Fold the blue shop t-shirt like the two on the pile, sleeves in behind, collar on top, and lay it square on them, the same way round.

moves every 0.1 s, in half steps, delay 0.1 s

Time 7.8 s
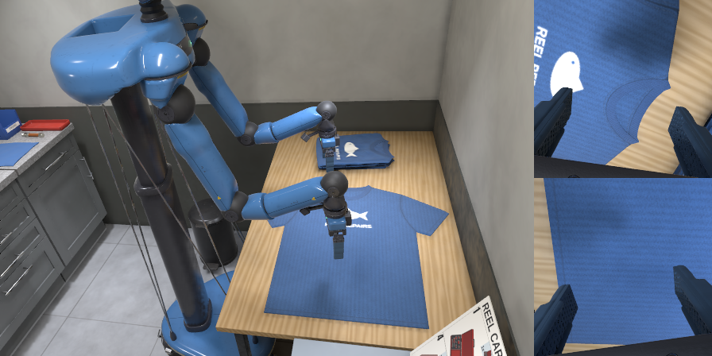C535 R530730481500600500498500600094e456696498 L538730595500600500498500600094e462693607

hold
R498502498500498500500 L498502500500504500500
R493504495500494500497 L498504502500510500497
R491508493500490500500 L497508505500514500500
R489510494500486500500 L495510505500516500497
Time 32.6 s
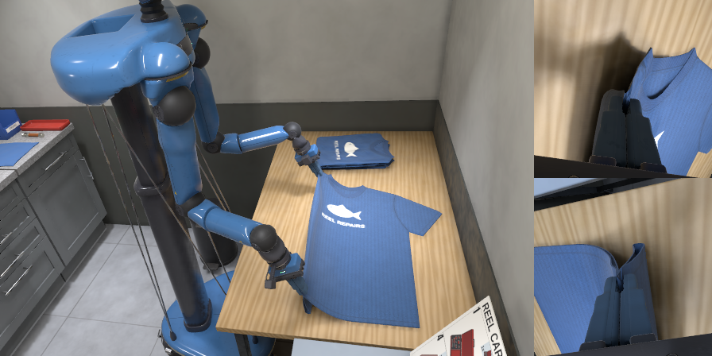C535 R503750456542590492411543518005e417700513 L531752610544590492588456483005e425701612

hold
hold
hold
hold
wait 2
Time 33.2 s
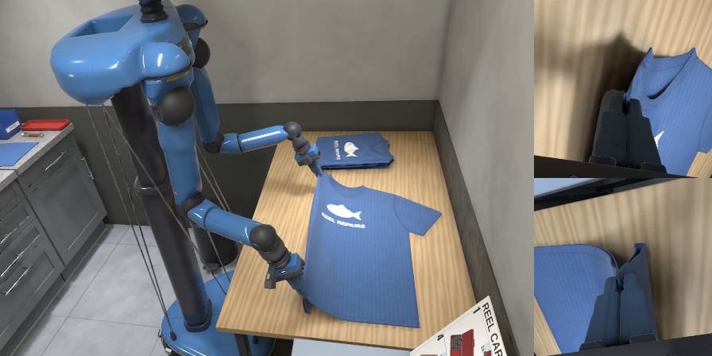C535 R502749456542590492411543518005e417700513 L531752610544590492588456483005e425701612

R502498502 L498498502 B500500499
R507498505500498498500 L499498508 B499500497
R516500509 L502500514500498500500 B497500494
R523500514500496500500 L501500518500496500500 B495500490
R530498519500494500500 L500498522500494500500 B493500487
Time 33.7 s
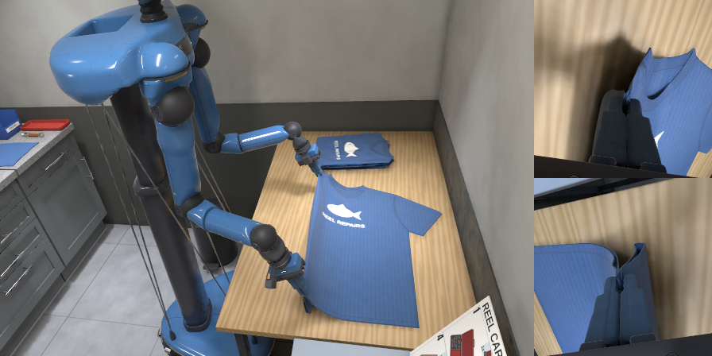C535 R503750457543590492412543518005e416700513 L531752611543590491588456482005e425701612

R535498522500494500500 L501498528500492500500 B492499485
R538500525500494500500 L503498534500492500500 B492499483
R545500527500492500500 L504498536502492500500 B491500481
R550500529500490500500 L505500538502492500500 B490500479
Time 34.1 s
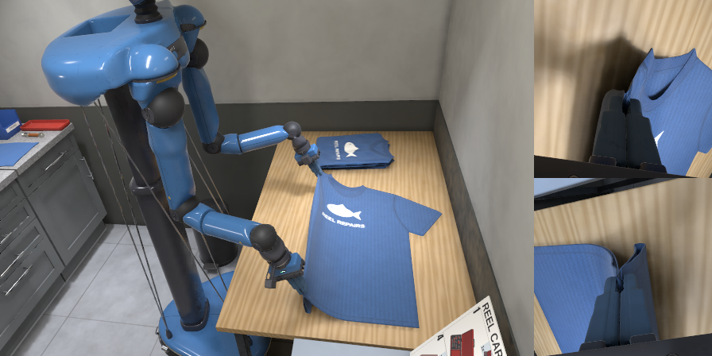C535 R503750456542590492411543517005e413701508 L531752611544590491588456483005e425701611

R551498533500490500500 L504500540500492500500 B490500479
R550498532500492500500 L505498540500490500500 B490500479
R549498532500492500500 L505500538500490500500 B490500479
R547498532499492498500 L503500537500492500500 B490499479
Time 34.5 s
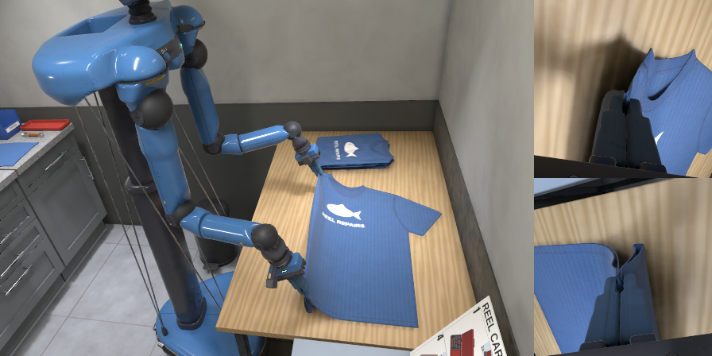C535 R503750457542590491411543517005e411701503 L531752611544590492588456483005e426701610

R547498527501492497500 L503498535502492499500 B490499480
R540500524502492499500 L503498533502492499500 B491500482
R535498521500494500500 L502500529500494500500 B493500485
R529498519500496500500 L503500525500496500500 B494500487
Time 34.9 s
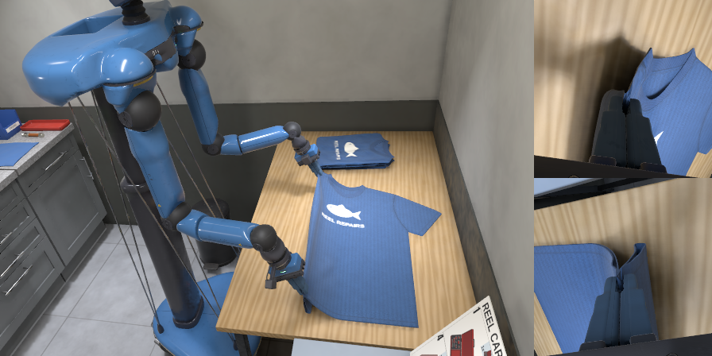C535 R503750457542590492411543517005e408701500 L530752611544590492588456483005e425701609

R525498514500496500500 L505500518500496500500 B495500490
R516500509 L503500512 B497500493
R509500505 L500500506500498500500 B499500496
hold
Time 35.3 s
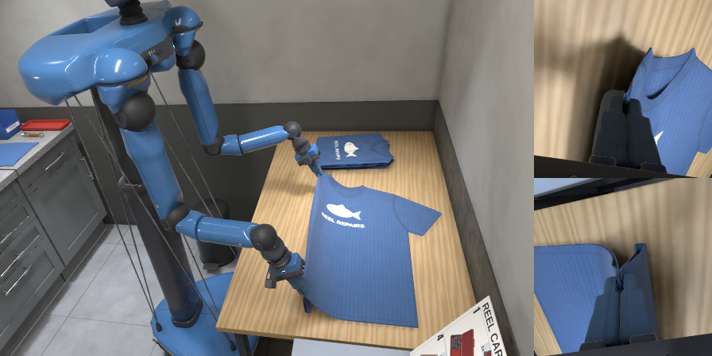C535 R503749456542590492411543518005e407701498 L531752611544590491588456483005e426701608

hold
hold
hold
hold
hold
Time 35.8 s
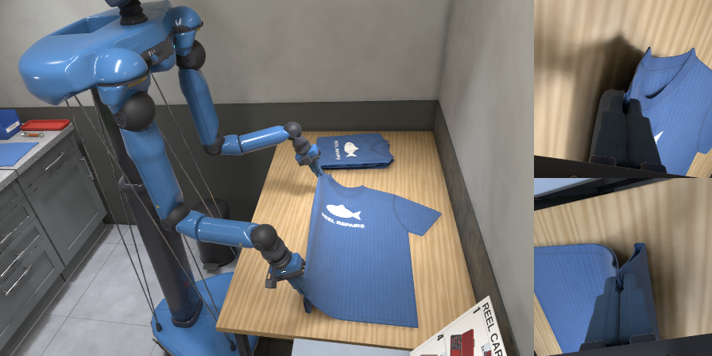C535 R503749457542590492412543518005e407701498 L531752611544590491588456483005e426701608

hold
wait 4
R496504500 L498502501
R494510500 L498504501
R492512501499500498500 L496506502
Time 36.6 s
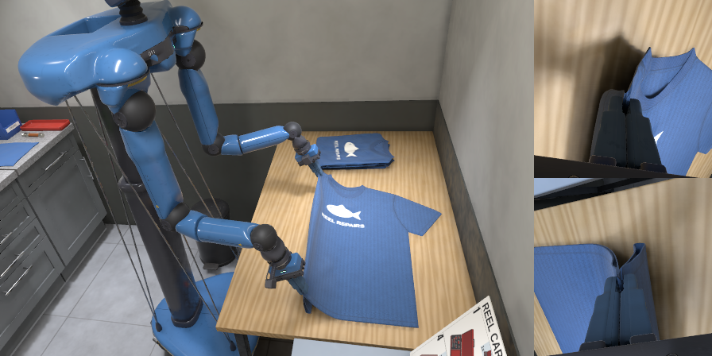C535 R503750457542590492412543518005e407701498 L531752611544590491588456483005e426701608

R489514500 L494510500
R486516502 L492512501
R484518502 L492512501
R484520502499500498500 L490514502
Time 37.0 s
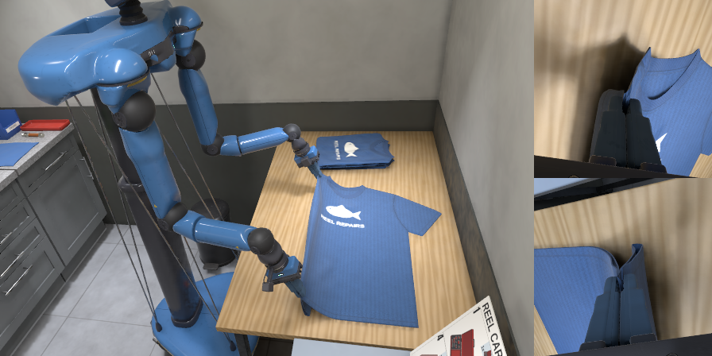C535 R500753457543590491412544518005e405701500 L530754611544590491588456483005e425701608

R483520501 L488514503
R481520501499500498500 L484516502
R480518504 L480518504499500498500
R476518505499500498500 L476518505
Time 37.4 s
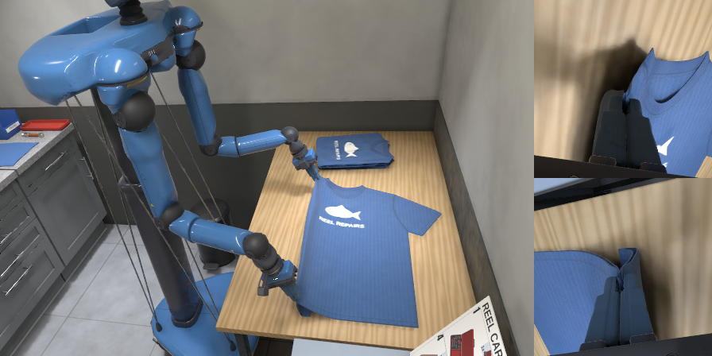C535 R497758457544589491412545518005e401701501 L527758611544590491588456483005e422701608

R474518504 L474516506
R476516504499500498500 L476518505501500497500
R476518504499500498500 L476520505
R476520504499500498500 L474518504499500498500
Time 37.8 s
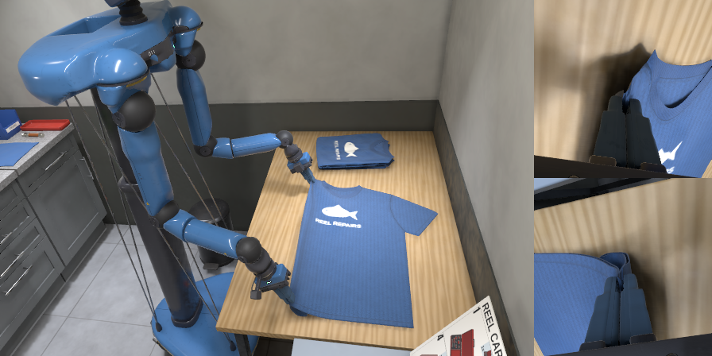C535 R491762458545589491413546517005e397701504 L522762612545589491587454483005e417701607

R474520506499500498500 L474518504499500498500
R474518506 L476518505
R474518504499500498500 L476518505499500498500
R476514504 L476516505
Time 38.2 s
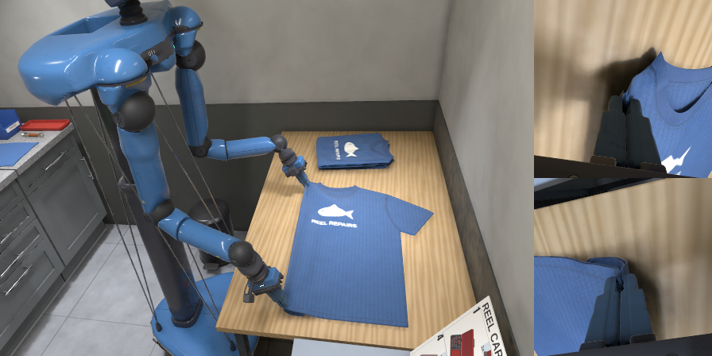C535 R486766460546588491413547517005e392701507 L516766613546588491587453483005e412701606

R476512505 L474514506
R478510505 L476510505
R477510503 L477508503
R478508505 L480508504
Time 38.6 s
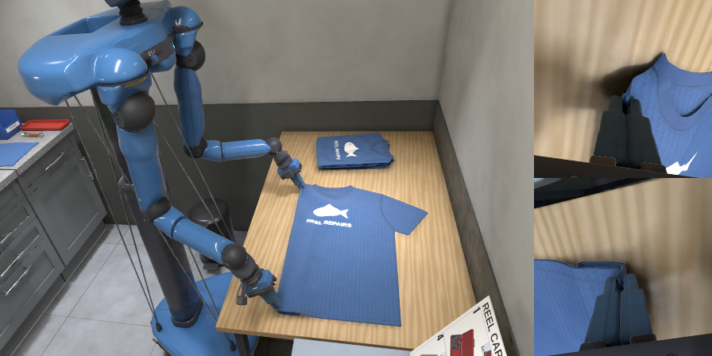C535 R481769461547588491414548517005e389700510 L511769614547588490586452483005e407700605

R480506504 L481506506
R482504503 L482504503
R484502502 L484502502
R487502501 L488502503
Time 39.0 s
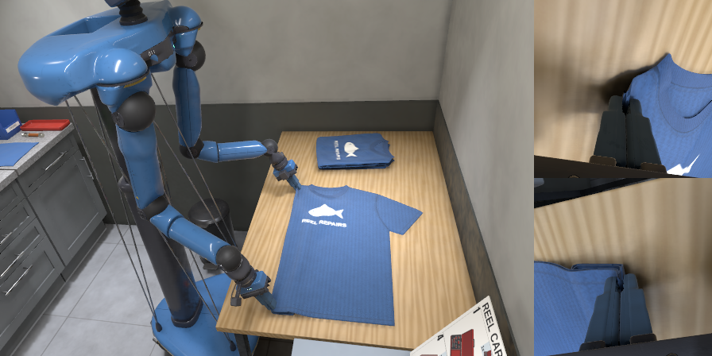C535 R476771461547588491414548517005e386699512 L507771615547588490586452483005e404699604

R490502502 L490502502
L494502502
hold
hold
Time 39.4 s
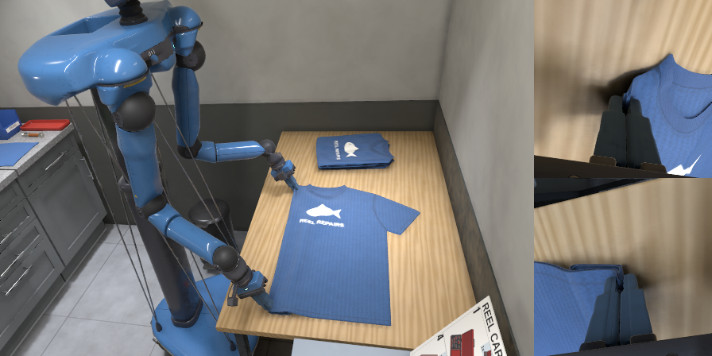C535 R474771462547588491414548517005e385699514 L504771616547588490586452483005e402699603

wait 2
R502498499500500500507 L502498499500500500507
R504498498500500500515 L504496498500500500515
R506496498 L504496500
R506496500500500500521 L504496500500500500518
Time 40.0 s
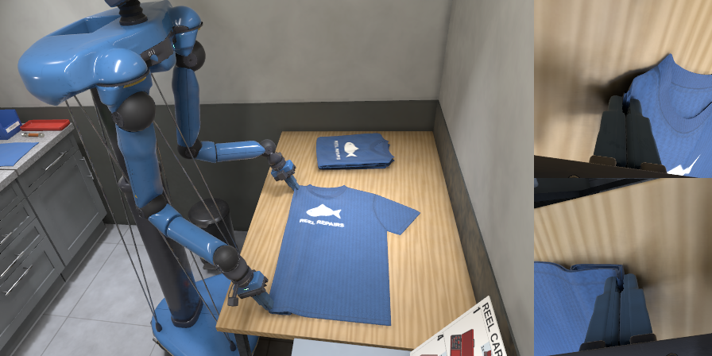C535 R475771462547588491414548517005e385699513 L505771615547588490586452483008e402699603

R504496500 L504496498
R502494499 L504494498
R497490499 L500490500
R494488500 L494488500
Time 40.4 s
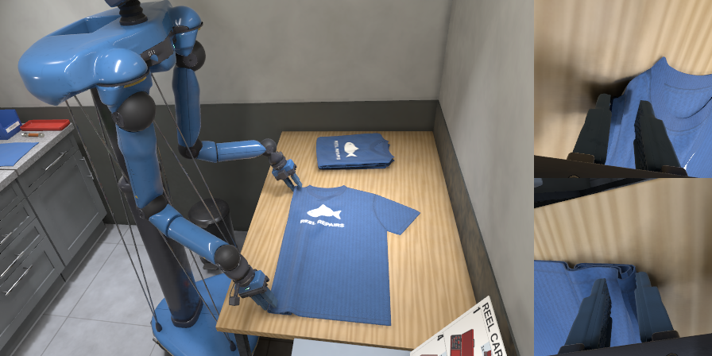C535 R476770462547588491414548517026e385699513 L506770615547588490586452483026e403699604

R492486501 L490486502
R492482501 L490482502
R491482504 L490482502
R492482501 L493482503
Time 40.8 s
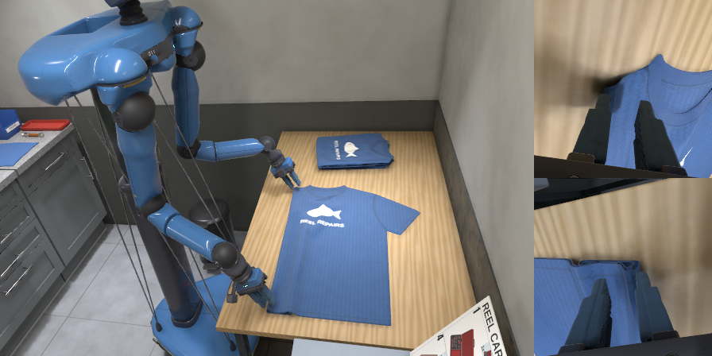C535 R474767462547588491414548517026e384699514 L504767616547588490586453483026e401699603

R496482500 L496482502
R498482501501500502500 L500482500501500502503
R502478499502500504500 L502478499502500504500
R504474498502500506504 L504474498502500506504
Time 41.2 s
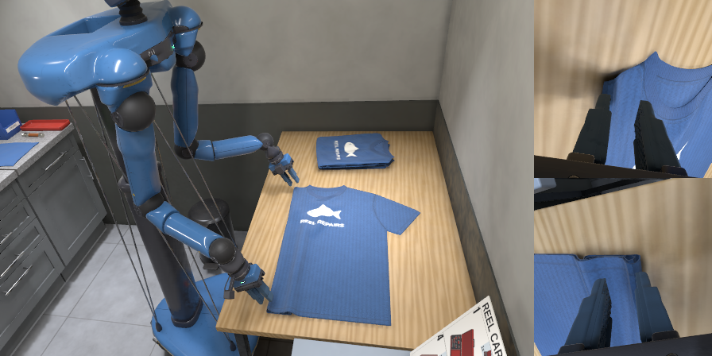C535 R473763462546588491414547517026e383698515 L503763616546588491587453483026e400698602

R504468500500500506500 L506470498500500506500
R506464500500500506505 L506466500500500506500
R510462498501500508500 L510462498501500508500
R516462496502500510500 L514460497502500510504
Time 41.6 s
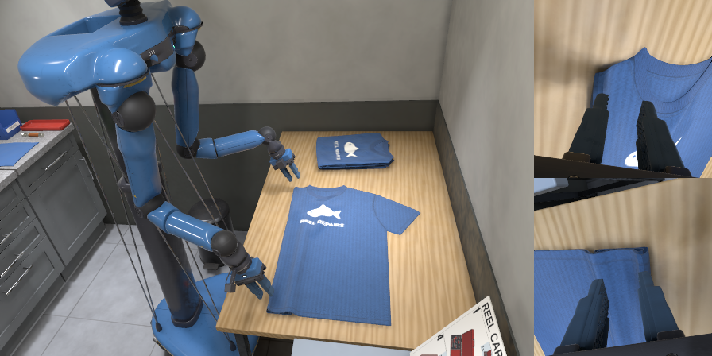C535 R474756462542590491412543517031e384699514 L504756616542590492589457483030e402699603

R522462495502500510500 L520460496502500510500
R528460495503500512504 L527460493502500510500
R533462495503500512500 L534464493503500512500
R539464495503500512500 L539464490502500514503
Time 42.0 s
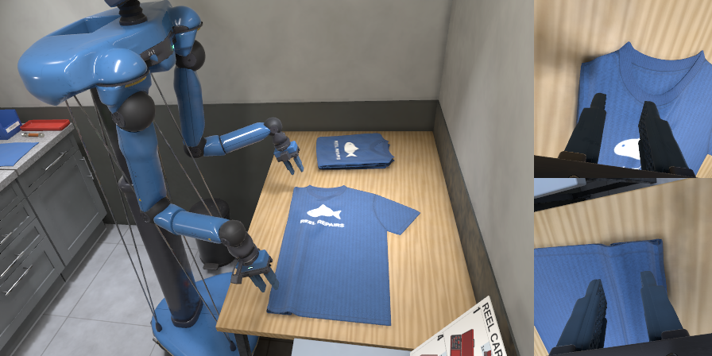C535 R478747461535593493408536518035e391700508 L508747615535593493592464482034e409700606

R544466492503500514500 L544466491502500514500
R548468491503500514504 L547468489503500514500
R551472492503500514500 L549470488503500514500
R551474492503500514500 L549474488501502513504
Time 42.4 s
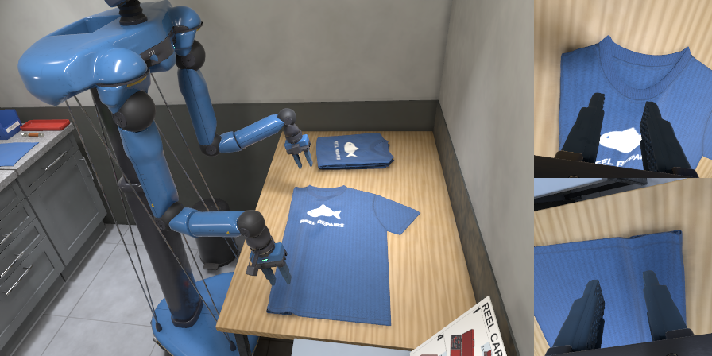C535 R488740459526597495405526519039e404701500 L518740613525597495595474482037e426701608

R551476492503500512500 L550476490501500513500
R548478491503500512503 L550478490503500512500
R546480492503500512500 L548480491503500512500
R546484492503500512500 L544484491503500512504
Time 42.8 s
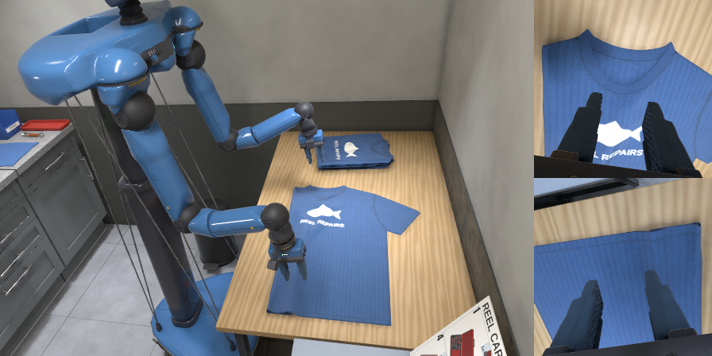C535 R499735458516599497403516519042e420698492 L529735610516599497597484481041e443698609

R544486491502500510500 L542486491502500510500
R540486492501500508504 L540486492501500508500
R536488494501500508500 L536488492501500508500
R532490493501500508500 L532490493501500508503
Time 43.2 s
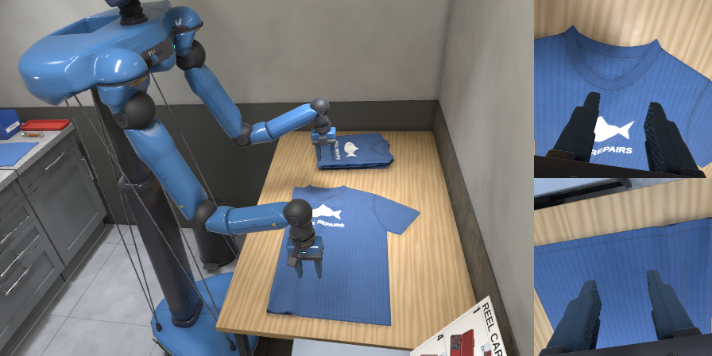C535 R509731456507600498402508520046e434693487 L539731608507600499598493481045e458693608

R527490493500500506500 L528490495500500506500
R524492495502500506504 L524492495502500506500
R520494496502500504500 L520494496502500504500
R516494498501500502500 L516494496500500504500
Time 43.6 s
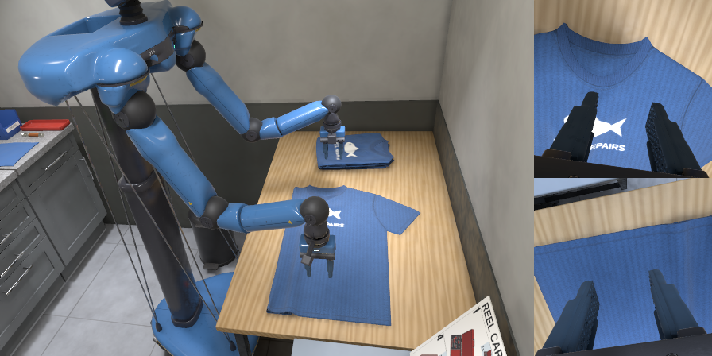C535 R516730454501600500402502520050e443689484 L546730607502600500598498481048e467689607

R508496499501500502500 L508496499
L502498499500500500503
hold
hold
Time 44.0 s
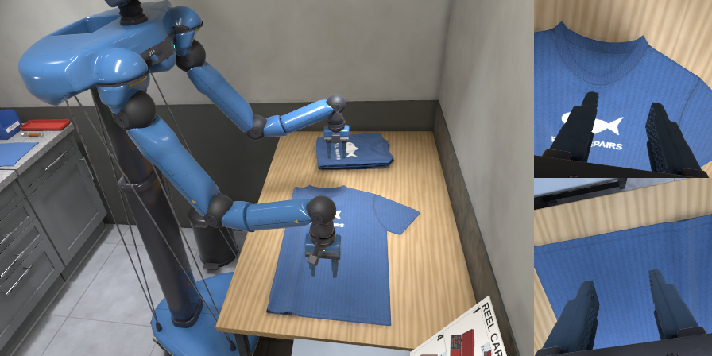C535 R518729454500600500402500520050e446687483 L548729606500600500598500481048e470687607

R498500501
hold
hold
hold
R500502500 L498502501
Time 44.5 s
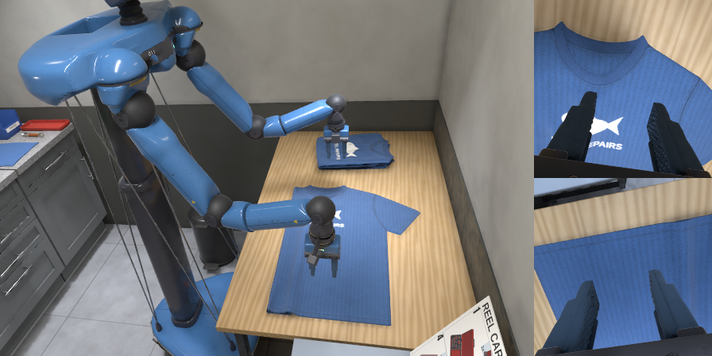C535 R518729454500600500402500520050e445687483 L548729606500600500598500481051e470687607

R500514500e500516500 L498514501e500516500
R500530500e500532500 L500530500e500532500
R500542500e498542501 L500542500e500542500
R500550500e498542501 L502550499e498542501
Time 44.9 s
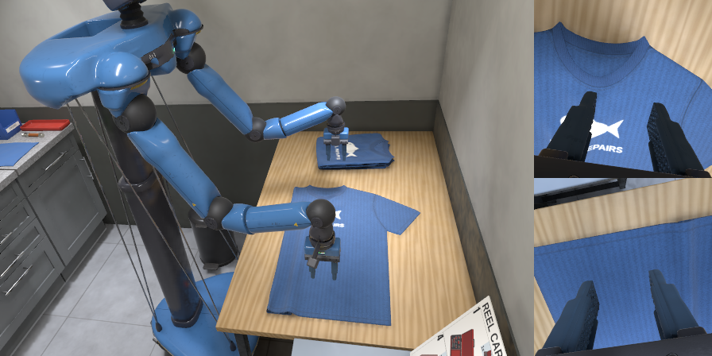C535 R518733454500600500402500520050e445690483 L548733606500600500598500481051e470690607

R500550500e498542501 L500550500e498542501
R500540500e500540500 L500540500e500542500
R500536500e500540500 L500536500e500540500
R498538501e500540500 L500538500e500540500
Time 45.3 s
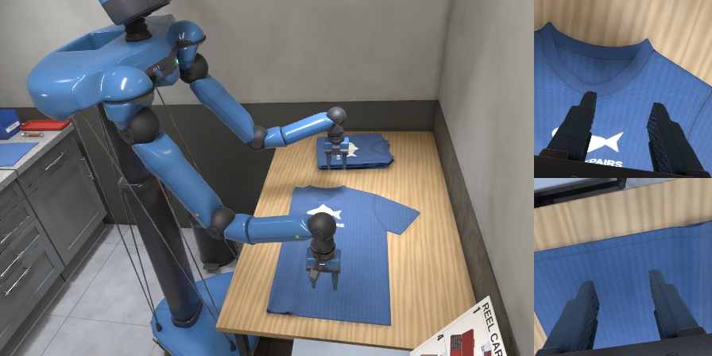C535 R518743454500600500402500520050e445700484 L548743606500600500598500481051e470700607

R498540501e500540500 L500540500e500540500
R500538500e500540500 L500538500e500540500
R500528500e502538499 L500528500e500540500
R500512500e502526499 L500512500e502526499
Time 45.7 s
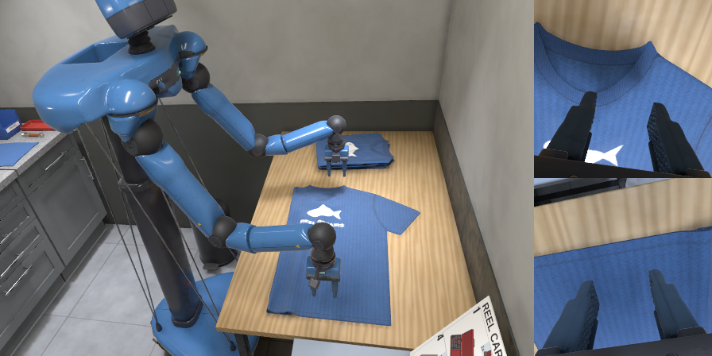C535 R518752454500600500402500520050e445709484 L548752606500600500598500481051e470709607

hold
hold
hold
hold
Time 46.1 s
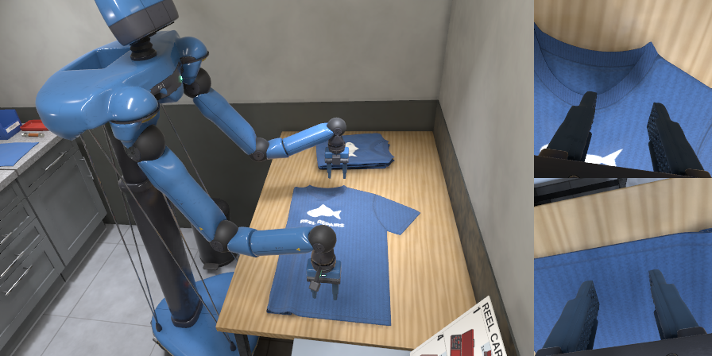C535 R518754454500600500402500520050e445712483 L548754606500600500598500481051e470712607

R506502500 L506502500
R514502497 L514502498
R522502495 L520502496
R526504496 L526504494
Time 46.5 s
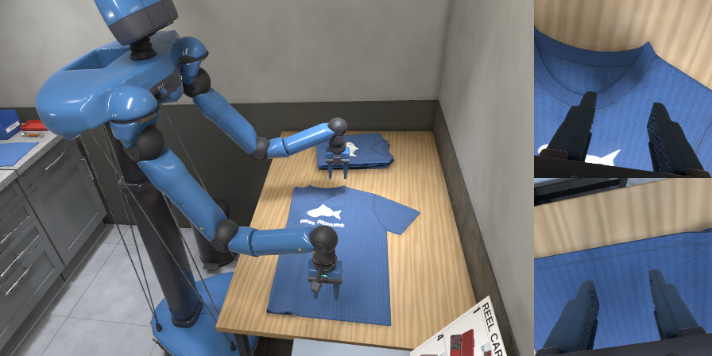C535 R519754454500600500402500520050e447711483 L549754606500600500598500481051e471711607

R530506494 L532506493
R534508493 L534508494
R536508492 L534508494
R536512494 L536512492
